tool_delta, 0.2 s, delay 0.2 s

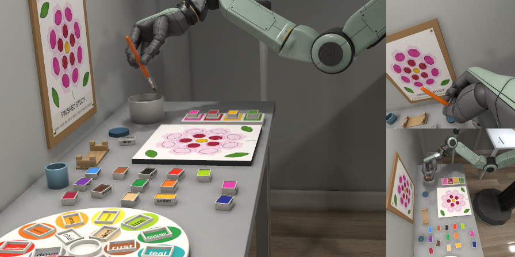R -142 247 1420, -30 64 -71, -90 7 44, 6, tips 20 42 149, 31 66 150, 8 69 150, -14 52 68. Camera 425, -2 29 96, 100 5 0

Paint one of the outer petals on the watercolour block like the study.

R481536483498504501494t504518494i497488495m500495498r500500500
